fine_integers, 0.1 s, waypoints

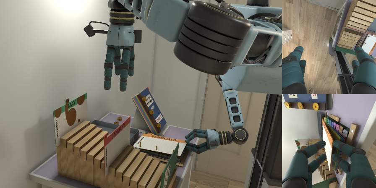R 171 -236 53, 96 -5 -27, -27 3 -96, 16, tips 19 -15 131, 19 17 131, -19 15 131, -19 -14 131. L 415 218 461, 0 0 -100, 0 -100 0, 112, tips 19 66 131, 19 -66 131, -19 -66 131, -19 66 131. Base. Camera 301 895 663, 8 -94 -33, -99 -11 6
17145,-23609,5350,-13714,14618,-10914,1596,1864,-1473,13120,1857,1742,13141,-1857,1459,13120,-1857,-1397,13087,41532,21767,46114,-31405,3,39,11170,1857,6611,13104,1857,-6614,13101,-1857,-6614,13101,-1857,6613,13101,0,0,0

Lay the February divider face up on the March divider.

15050,-22829,7350,-13695,14627,-10917,1592,1865,-1406,13026,1857,1757,13120,-1857,1467,13128,-1857,-1429,13056,41577,21767,46138,-31406,2,16,11170,1857,6611,13103,1857,-6614,13101,-1857,-6614,13101,-1857,6615,13100,54,-75,-2
